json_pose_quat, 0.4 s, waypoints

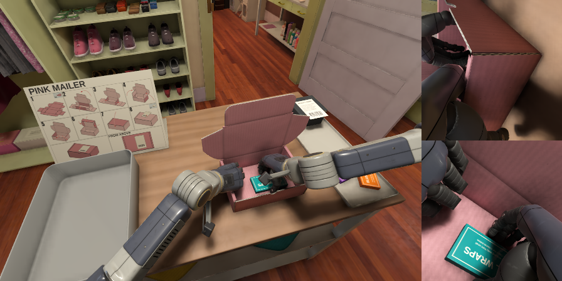R 460 -31 22, -1 6 -100, 100 7 0, 62, tips 15 7 124, 21 84 125, 4 84 125, -13 85 122, -27 83 110. L 484 105 26, 61 6 -79, 0 100 8, 40, tips 15 -19 124, 21 -74 125, 4 -74 125, -12 -75 122, -28 -77 109. Base. Camera 154 183 584, 68 -8 -73, -18 -98 -5
{"right": {"position": [0.460, -0.031, 0.022], "rotation": [0.022, -0.683, -0.730, -0.020], "gripper": 0.062, "thumb": [0.015, 0.007, 0.124], "index": [0.021, 0.084, 0.125], "middle": [0.004, 0.084, 0.125], "ring": [-0.013, 0.085, 0.122], "little": [-0.027, 0.083, 0.110]}, "left": {"position": [0.484, 0.105, 0.026], "rotation": [0.324, 0.014, 0.945, 0.036], "gripper": 0.040, "thumb": [0.015, -0.019, 0.124], "index": [0.021, -0.074, 0.125], "middle": [0.004, -0.074, 0.125], "ring": [-0.012, -0.075, 0.122], "little": [-0.028, -0.077, 0.109]}, "base": [0.000, 0.000, 0.000]}

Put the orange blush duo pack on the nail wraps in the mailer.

{"right": {"position": [0.460, -0.032, 0.029], "gripper": 0.063, "thumb": [0.015, 0.008, 0.124], "index": [0.021, 0.085, 0.125], "middle": [0.004, 0.086, 0.125], "ring": [-0.013, 0.086, 0.122], "little": [-0.027, 0.088, 0.109]}, "left": {"thumb": [0.016, -0.019, 0.124], "little": [-0.028, -0.078, 0.109]}}
